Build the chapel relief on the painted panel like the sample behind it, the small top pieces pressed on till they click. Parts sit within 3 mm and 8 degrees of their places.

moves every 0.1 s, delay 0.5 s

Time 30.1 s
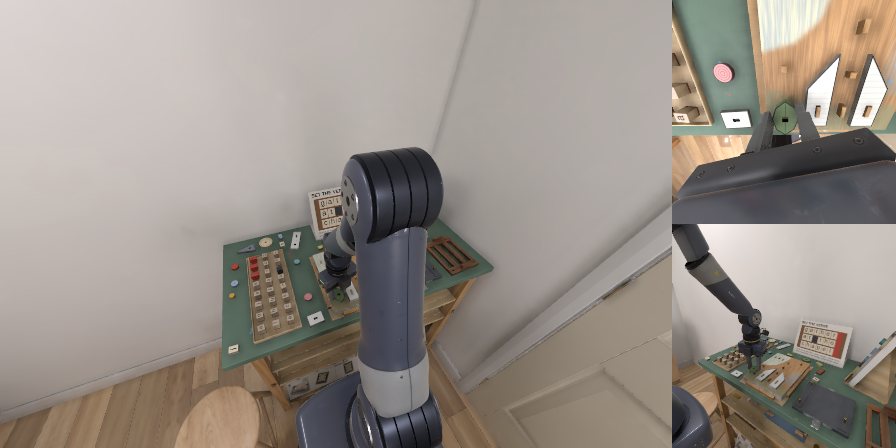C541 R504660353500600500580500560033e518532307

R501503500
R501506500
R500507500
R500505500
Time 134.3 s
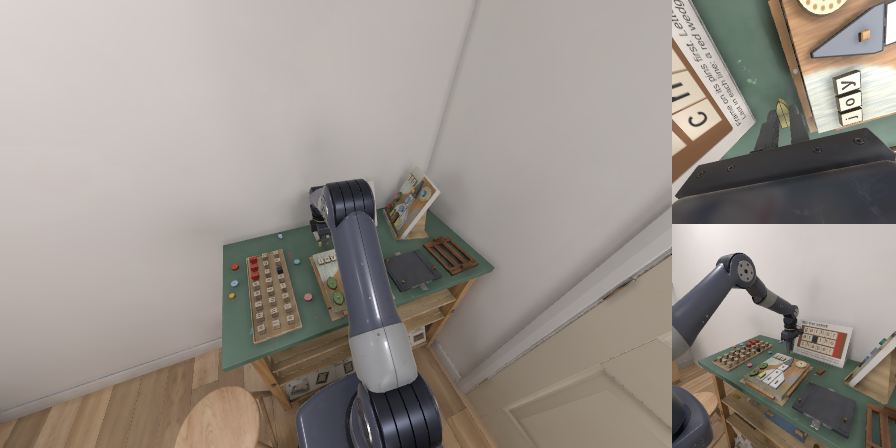C541 R490662413500600500530500404017e510561342

R517498480500482500500
R518499478500481500500
R518499478500482500500
R518499479500482500500
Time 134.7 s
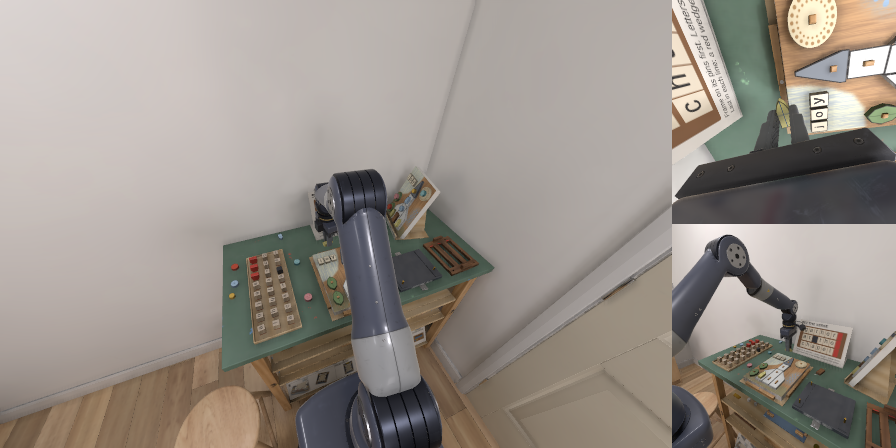C541 R496656407500600500551500414017e513553337

R519500479500482499500
R519500478500481499500
R518499478500481500500
R518499478499482500500
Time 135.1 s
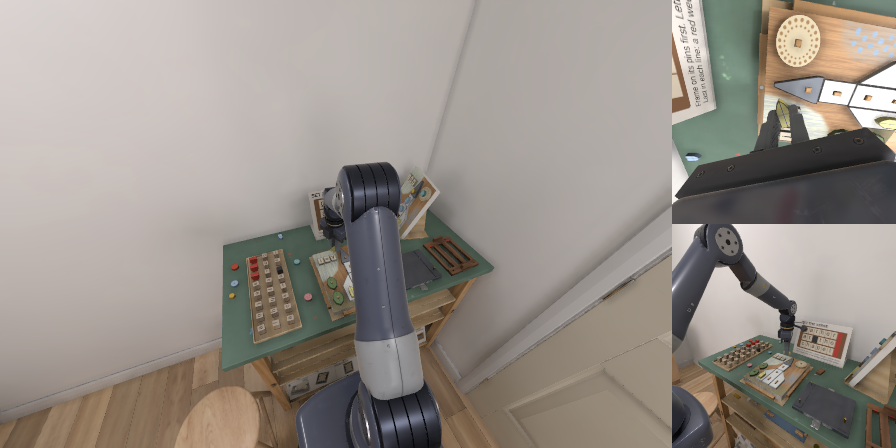C541 R503656399500600500573500432017e517547331

R518500479499482500500
R519500479500481500500
R519499478500481500500
R518499478500482500500
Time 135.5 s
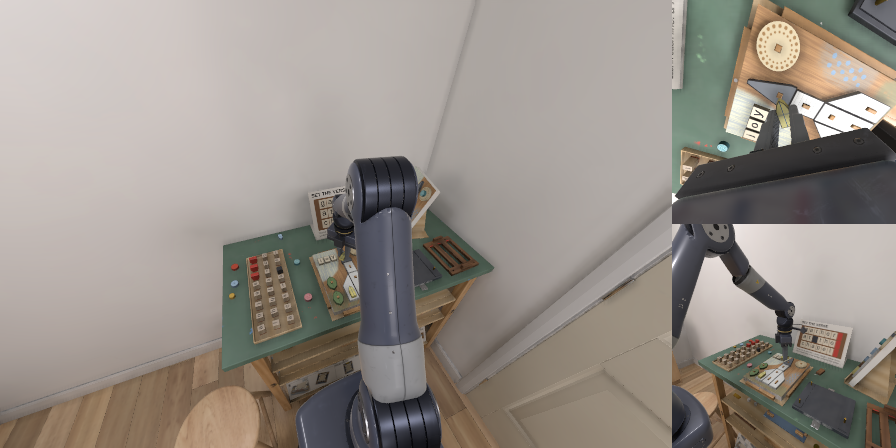C541 R511656389500600500589500455017e521542325

R517500479500482500500
R516500481500482499500
R515500482500482499500
R514500484500482500500
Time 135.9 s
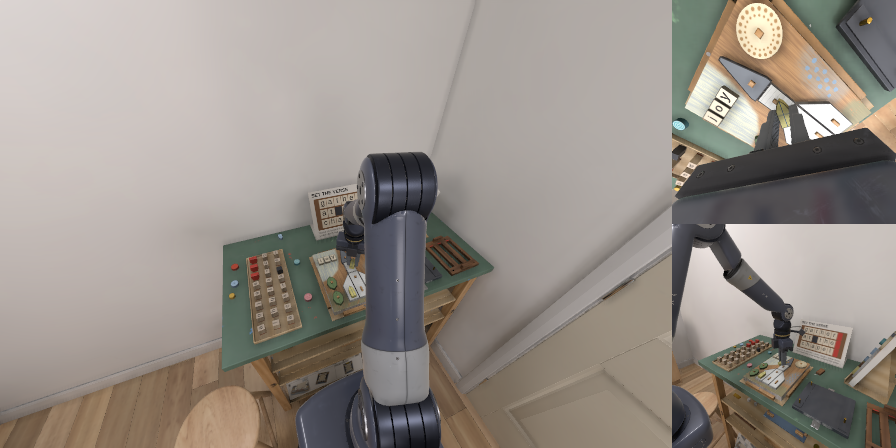C541 R519656380500600500598500482017e524538320

R514503484500484500500
R514507484500489500500
R510506487500494500500
R505503493
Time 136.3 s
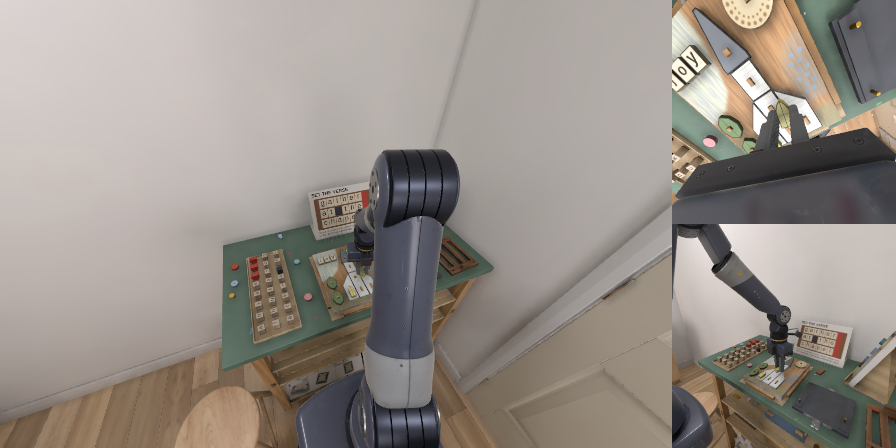C541 R526656371500600500600500510017e528534314

hold
hold
hold
hold
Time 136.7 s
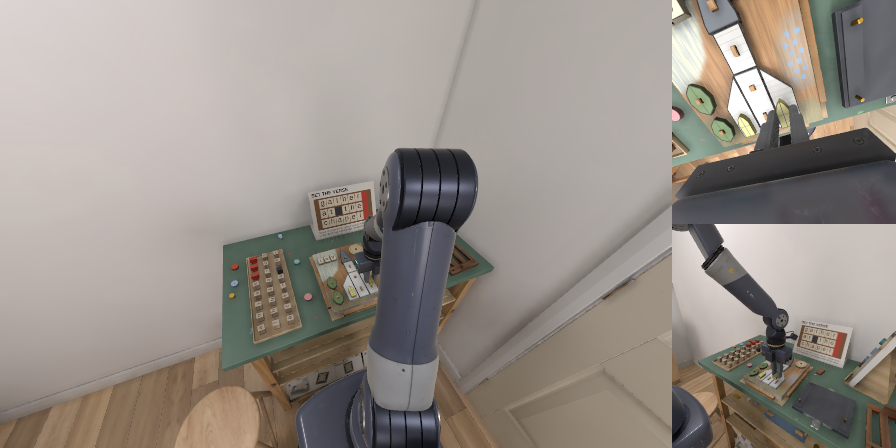C541 R532657364500600501595500532017e530533311

hold
R500500500
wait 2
R500504501
R500508501
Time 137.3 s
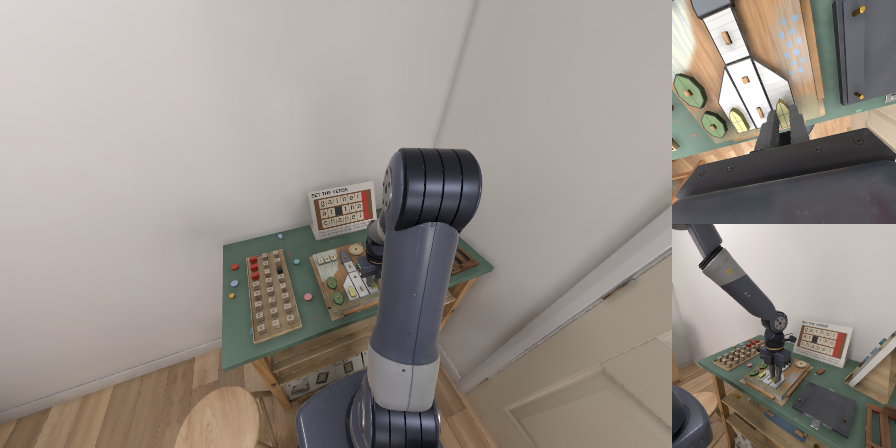C541 R534658363500600501594500534017e531533310

R500508500
R500505499
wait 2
R500500500
hold
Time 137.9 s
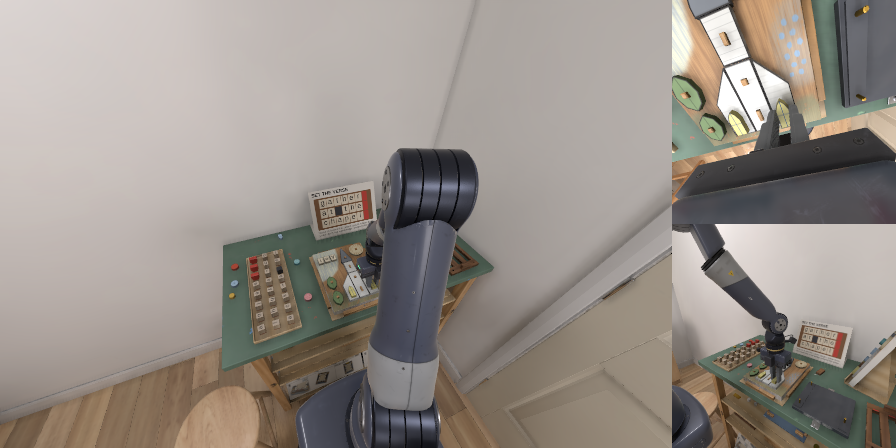C541 R533660363500600500594500534017e531533312

hold
R500502500
R500505500
R500507500
R500510500
R500509500
hold
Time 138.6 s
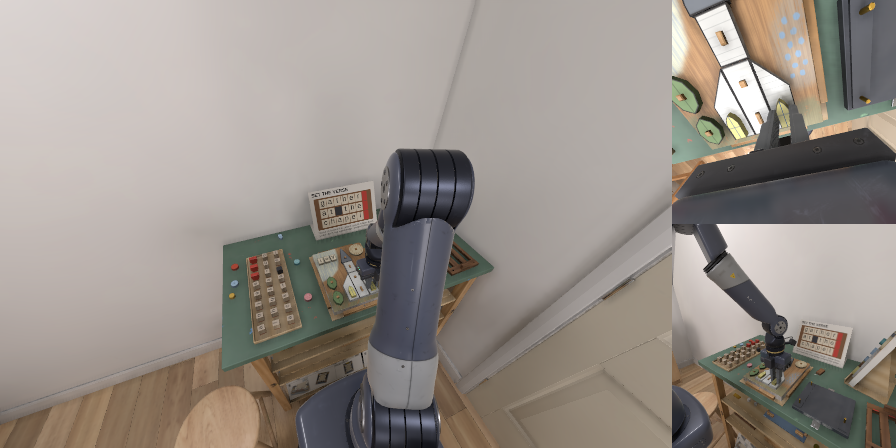C541 R533662363500600501594500534017e531534313

R500504500
R500499500
R500498500
hold
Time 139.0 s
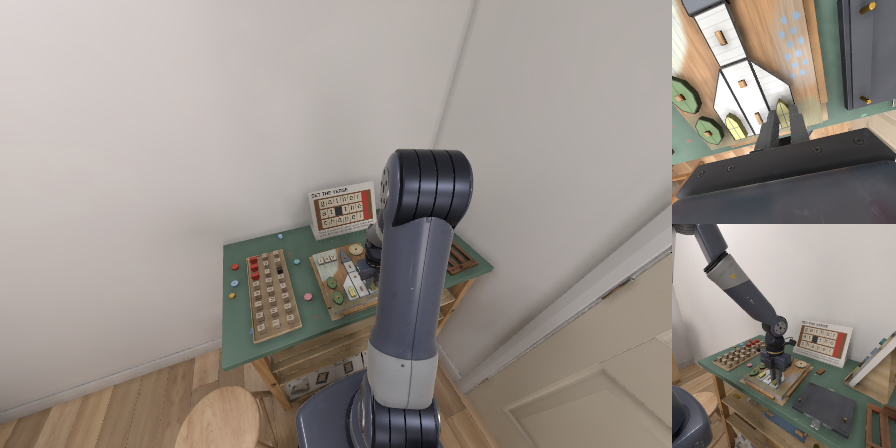C540 R533662364500600501594500534017e531534314

hold
R500498500500500500517
hold
hold
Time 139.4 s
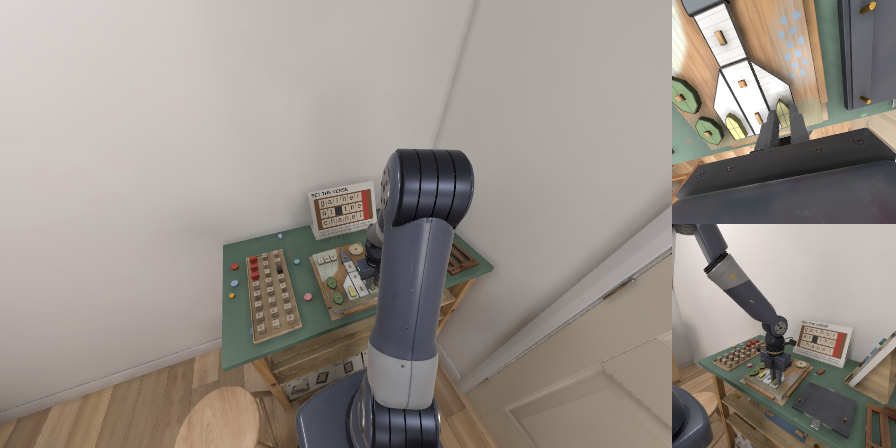C541 R533662363500600501594500534017e531534313

hold
hold
hold
R500495499
R500486499
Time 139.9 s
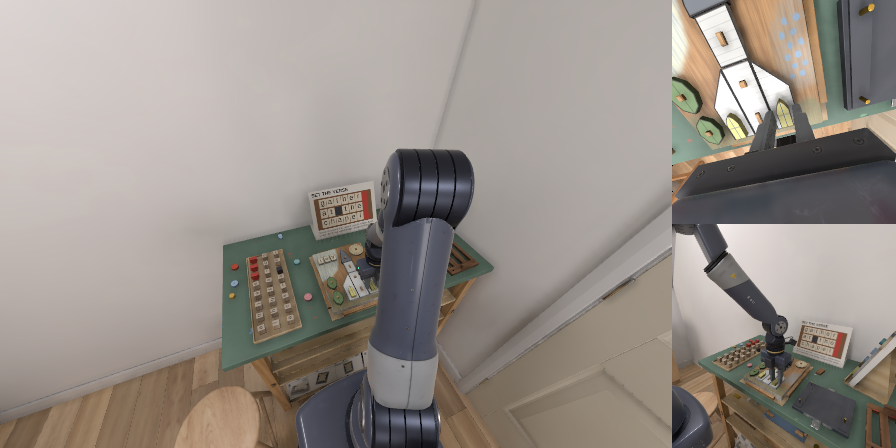C541 R533661363500600501594500534030e531534313

R502484509
R504491525500502500500
R505498538500504500500
R506500544500505500500
R507499546500505500500
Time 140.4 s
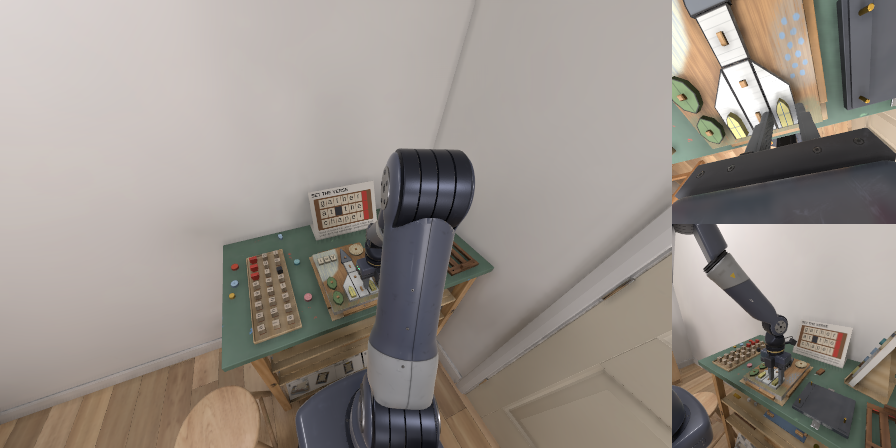C541 R533661363500600500594500534034e531534312

R507499547500505500500
R506499546500505500500
R506499546500504500500
R506499545501504500500
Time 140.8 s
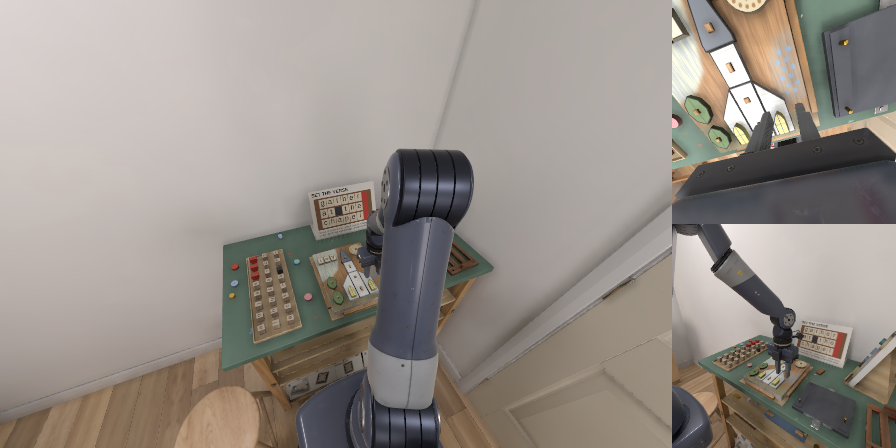C541 R535656373500600500595500531034e531535315

R507500546501505500500
R506504542500505500500
R505511536500504500500
R503517526501503500500
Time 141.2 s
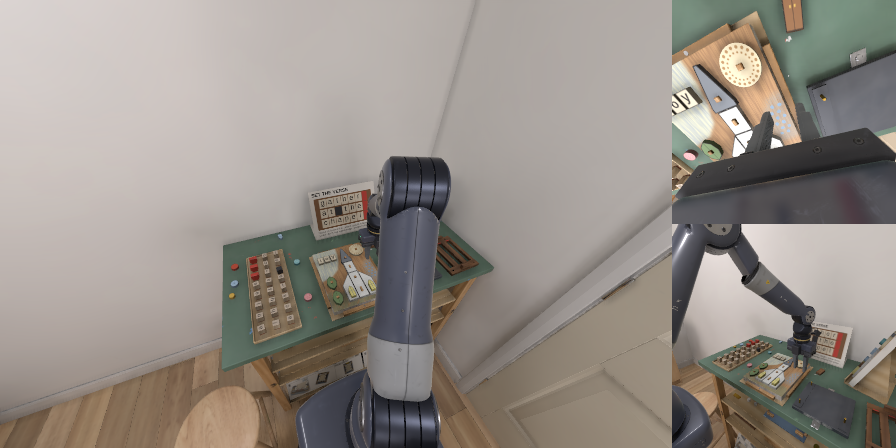C541 R537656394500600500597500524034e533544328

R502522516
R501519507
R501509502
hold
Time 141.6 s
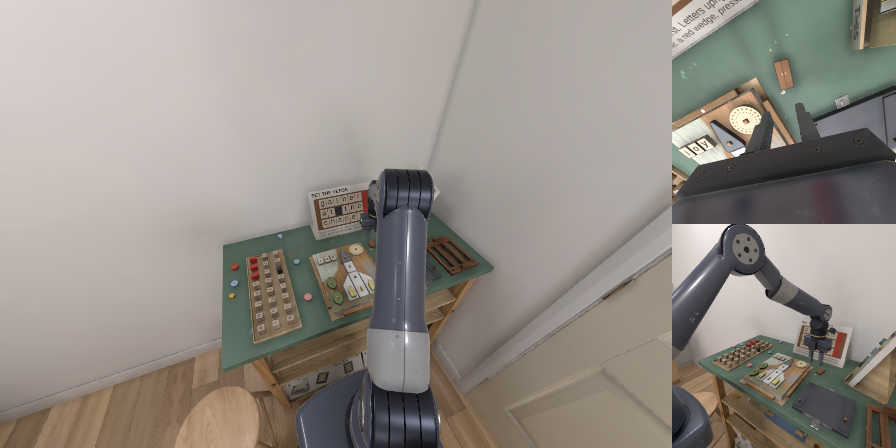C541 R540657413500600499599500517034e534556341

R500499499
hold
hold
hold
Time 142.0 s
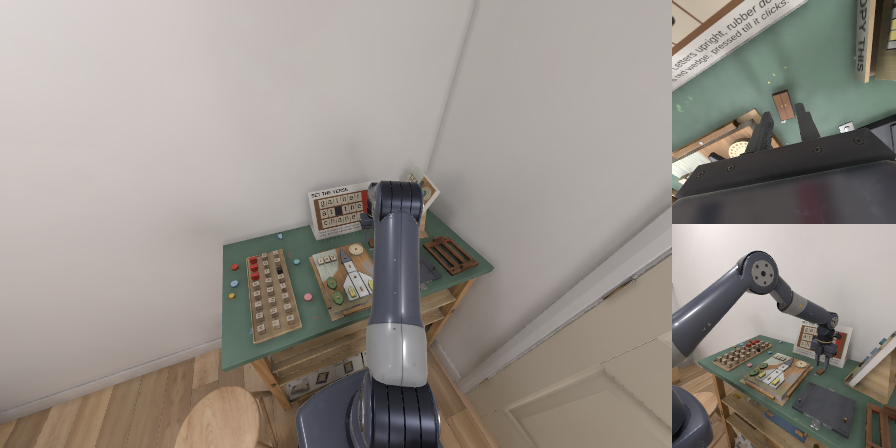C541 R541666422500600499599500514034e535566348

R500498498
hold
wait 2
R500505499
R500511499
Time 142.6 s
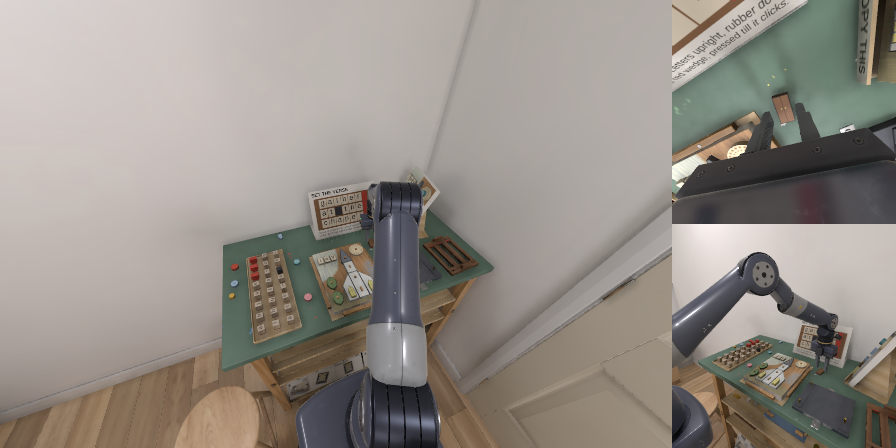C541 R541666422500600500599500514034e535566348

R500512499
R500509500
R500505499
hold
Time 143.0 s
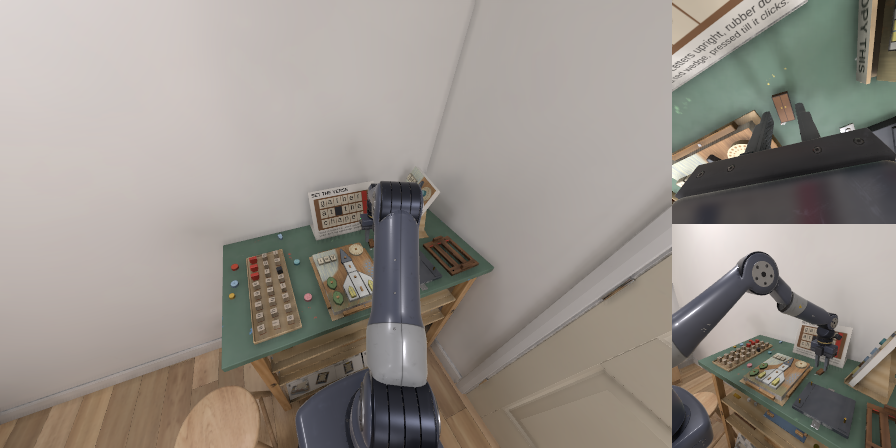C541 R541666422500600500599500514034e535565348

hold
hold
R501499499500500500466
hold
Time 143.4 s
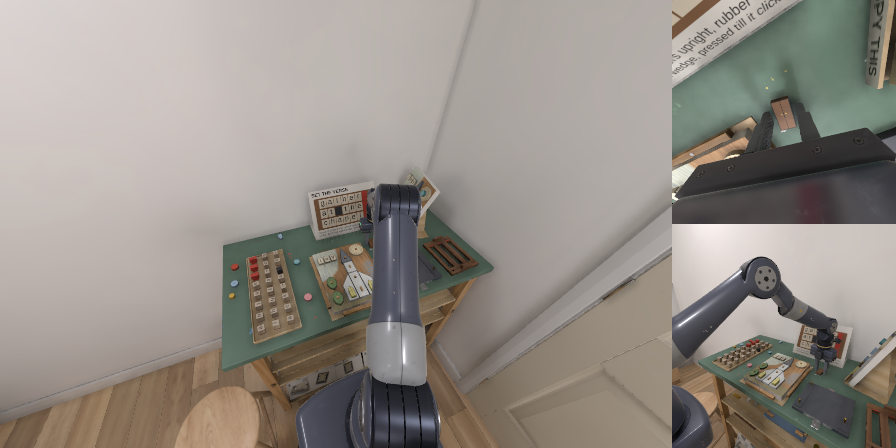C541 R541671422500600500599500514034e535568349

hold
hold
hold
hold
R500494499
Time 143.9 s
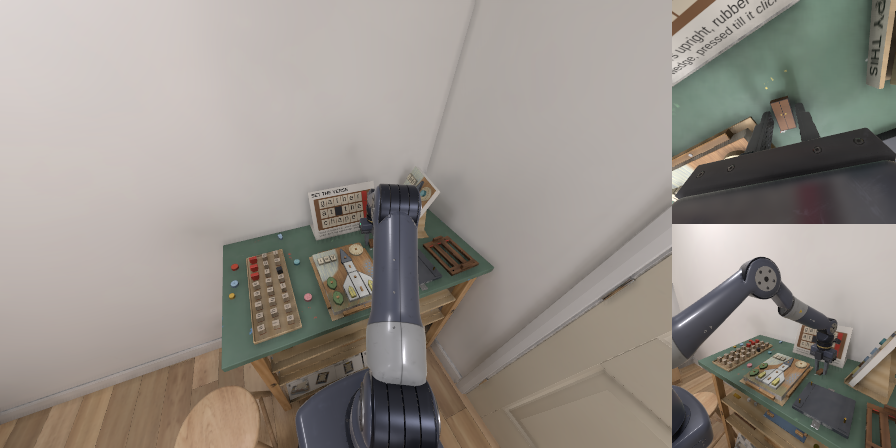C541 R541671422500600500599500514029e535568349

R500486499
R498476495
R496468487500501500500
R496471484500506500500
R497483487500513500500
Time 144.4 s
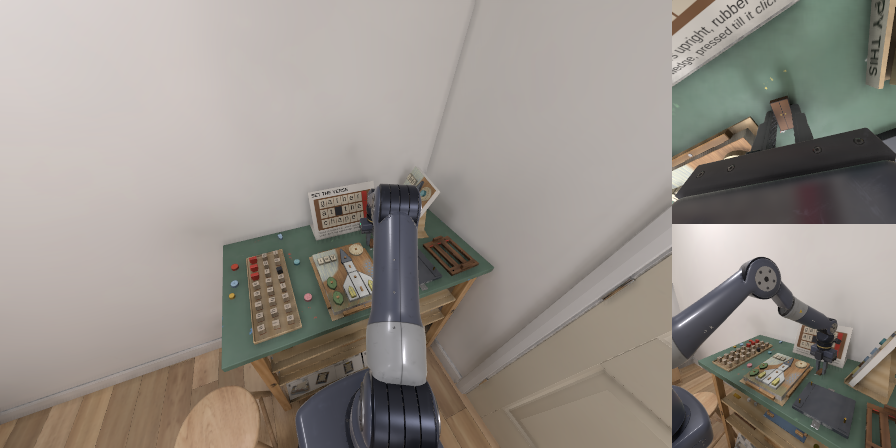C541 R541671422500600500599500514023e535568349

R498494490500517500500
R498496491500518500500
R498496490500518500500
R498497489500519500500
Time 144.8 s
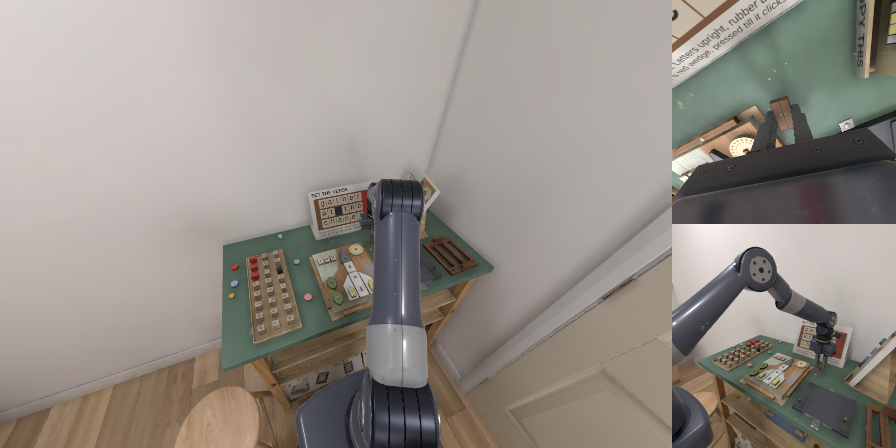C541 R540662419500600500599500514023e535562345

R498497489500519500500
R497497489500518500500
R497497488500518500500
R497498487500519500500
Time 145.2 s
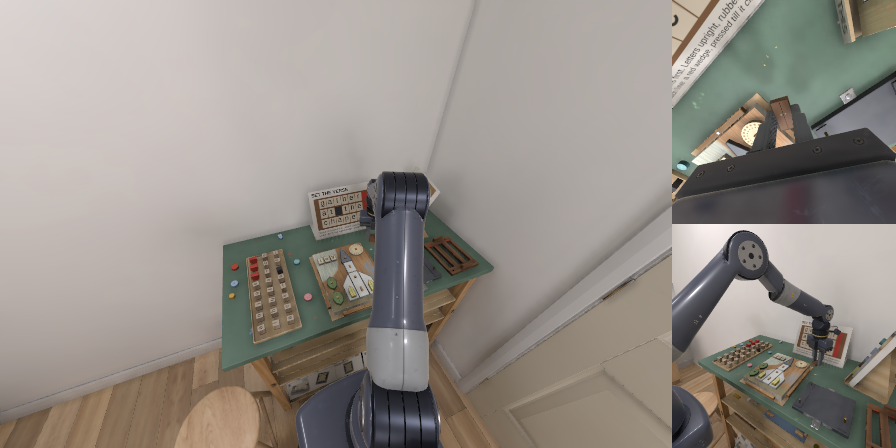C541 R539657415500600500600500491023e534556341

R497499487500519500500
R496499486500518500500
R496500486500518500500
R497499485500519500500
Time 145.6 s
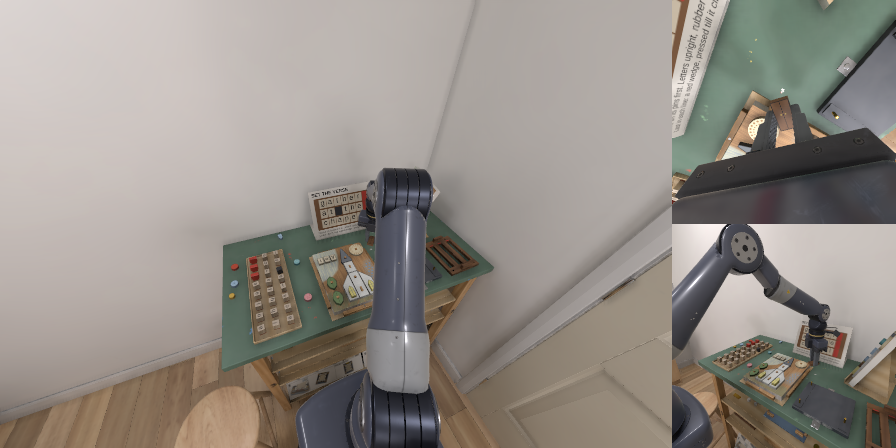C541 R538656410500600500593500463023e533553338

R497499485500519501500
R496499486500518501500
R496500486500518500500
R497499486500518500500
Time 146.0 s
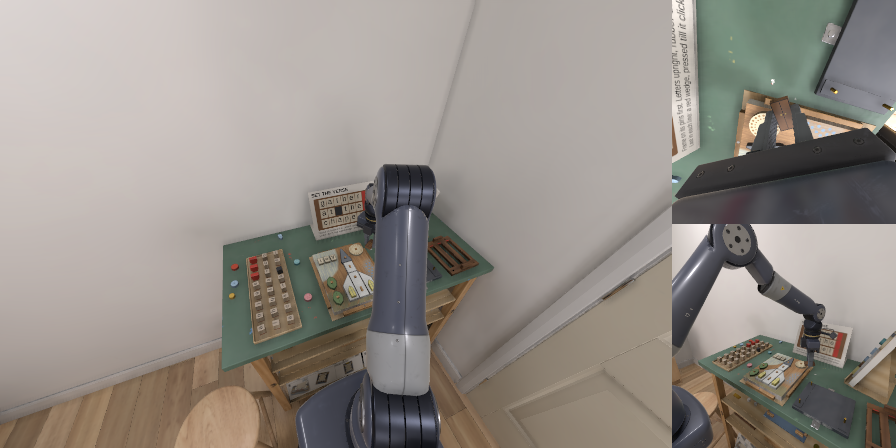C541 R536656405500600500579500438023e532549335

R497499486500518500500
R496500485500519500500
R496499486500519500500
R497499486500518500500
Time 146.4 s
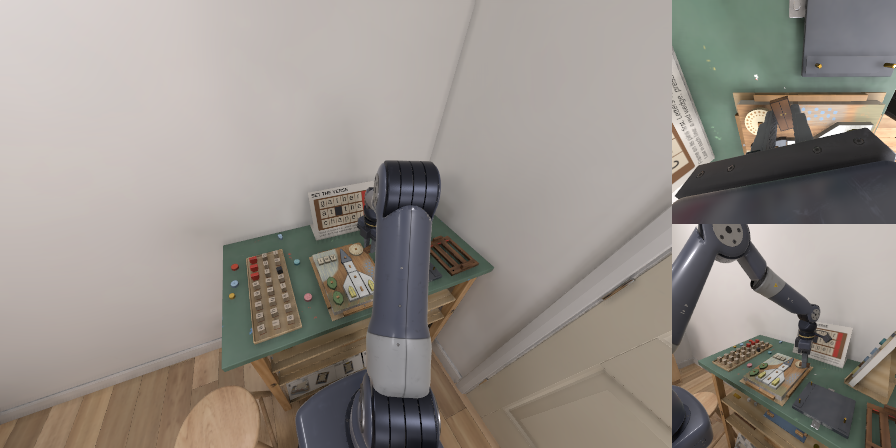C541 R535656399500600500557500418023e532546331

R497499485500518500500
R497500486500519500500
R497500486500519500500
R496499486500518500500
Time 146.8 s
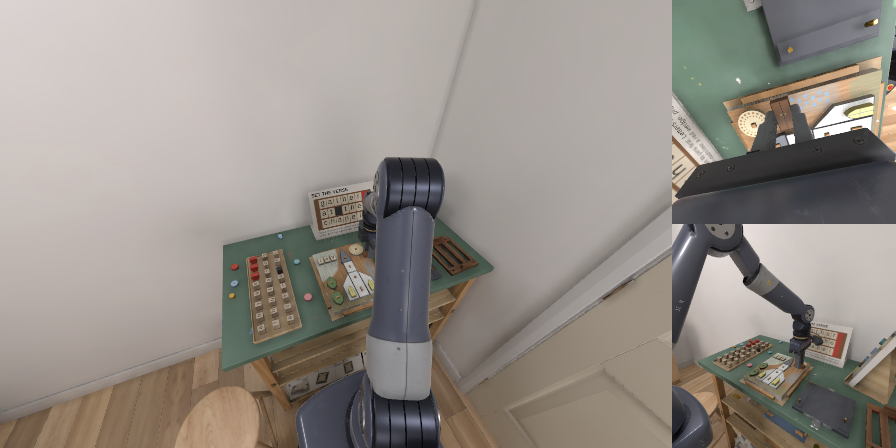C541 R533656393500600500532500405023e531543327

R496499486500518500500
R496500486500518500500
R497500485500518500500
R497499486500518500500
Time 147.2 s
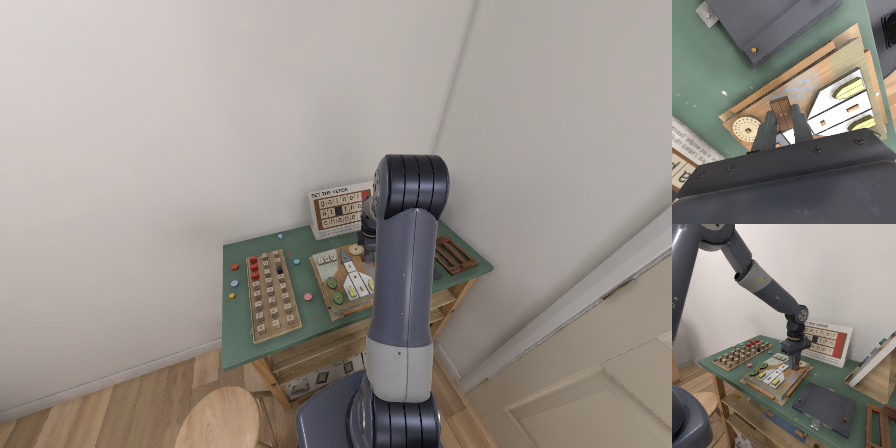C541 R532656387500600500504500400023e530540324

R497499486500518500500
R497500486500519500500
R497500486500519500500
R496500487500518500500
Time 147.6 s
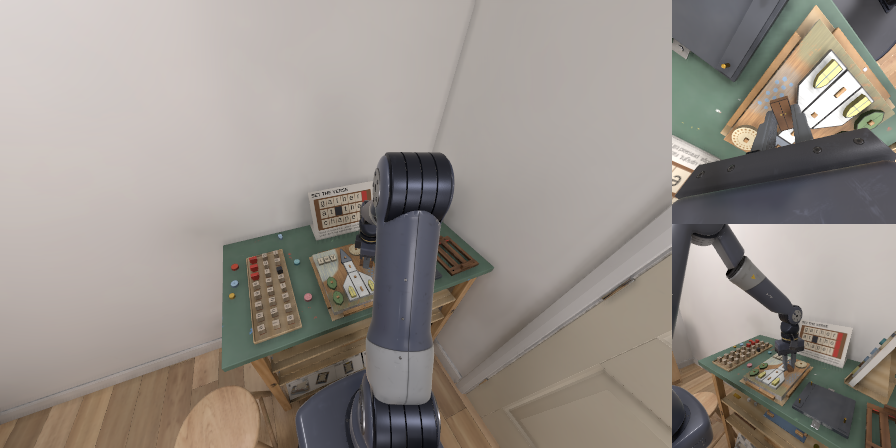C541 R530656381500600500475500403023e529538320

R496500488500518500500
R497500488500519500500
R498500489500519500500
R498500489500518500500
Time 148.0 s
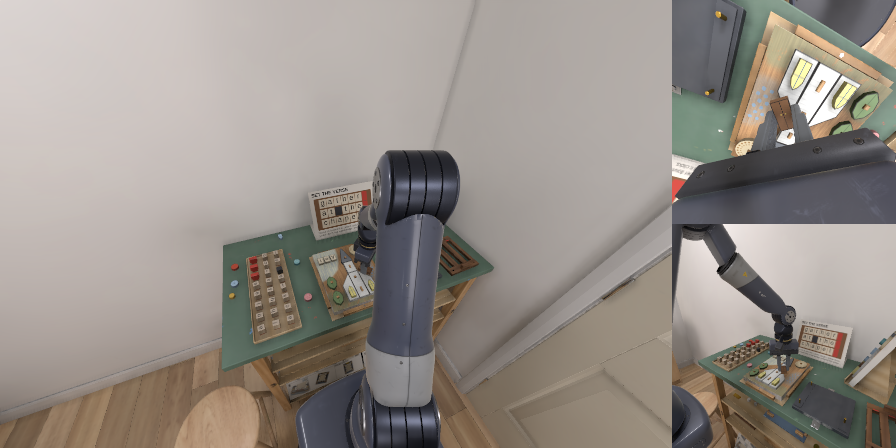C541 R528656375500600500449500414023e529535316

R498500490500518500500
R498500491500519500500
R497503489500516500500
R496507485500511500500
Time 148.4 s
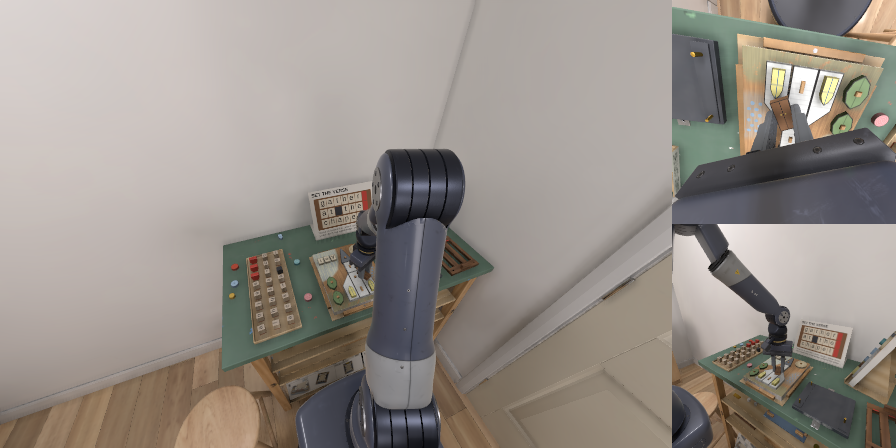C541 R527656369500600500427500432023e528534313

R497506486500506500500
hold
R500500498
R500500500
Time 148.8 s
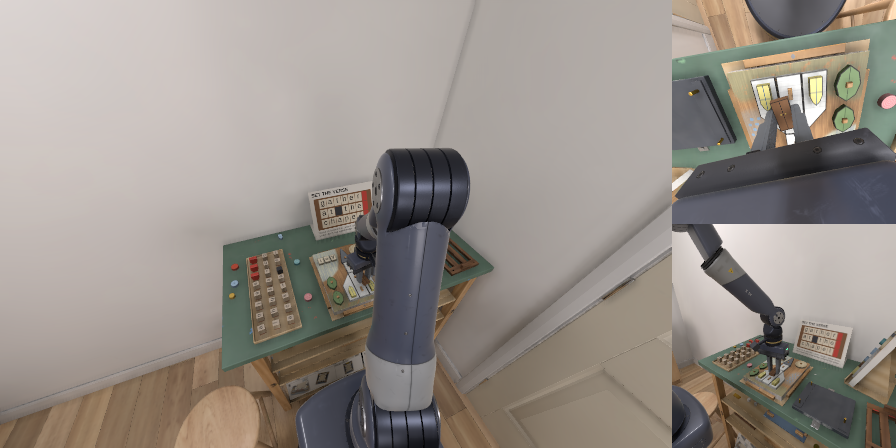C541 R526656365500600500411500455023e527533310

hold
hold
hold
R501500500
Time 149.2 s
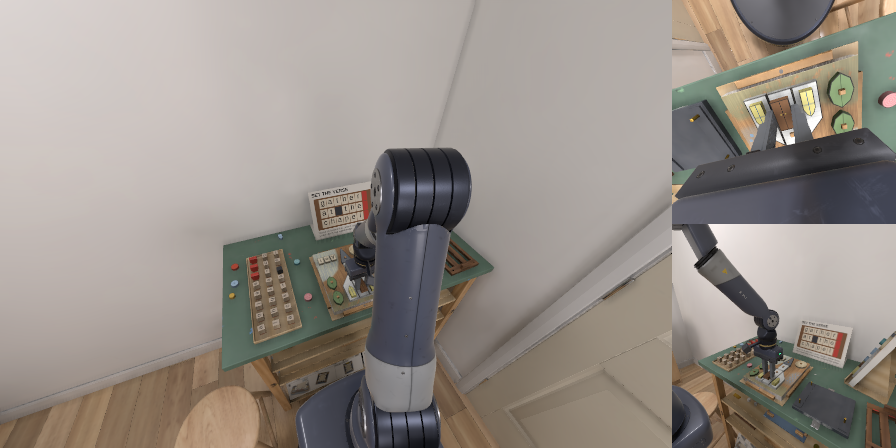C541 R525658360500600500406500465023e527532309

R501500501
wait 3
R500504499
R501507498500501501500
R501507499
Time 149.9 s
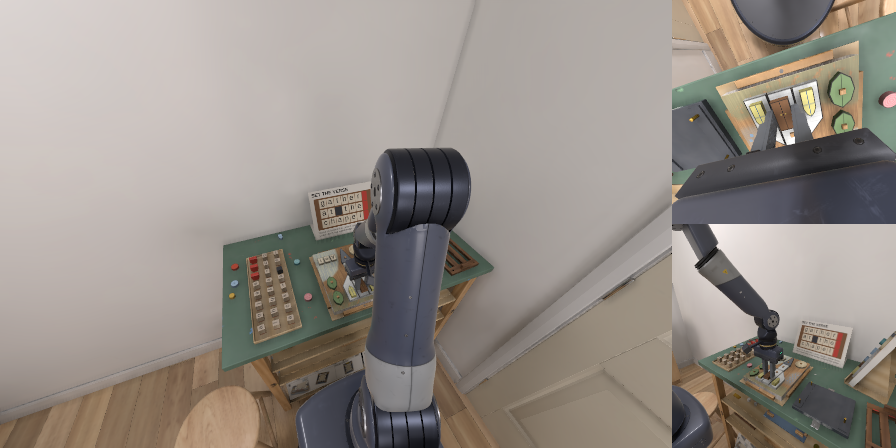C541 R525658361500600500406500465023e527532309

R500505499
R500503500
hold
hold
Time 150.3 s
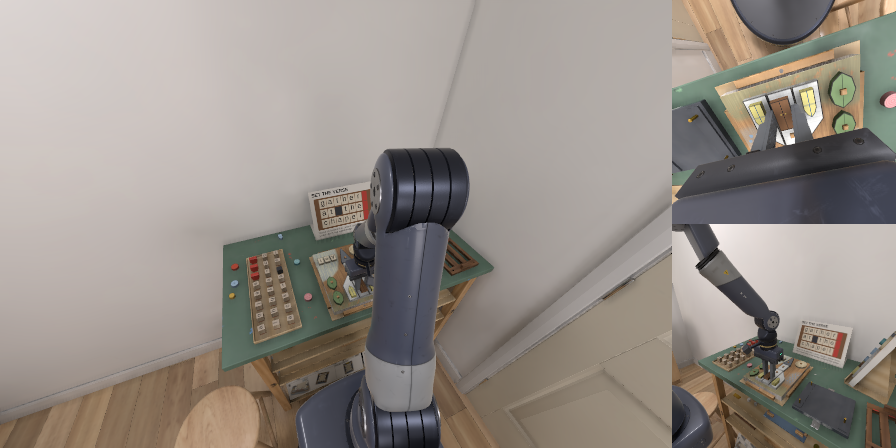C541 R525660360500600500406500465023e527532310

hold
R500502499
R500505499
R500507499
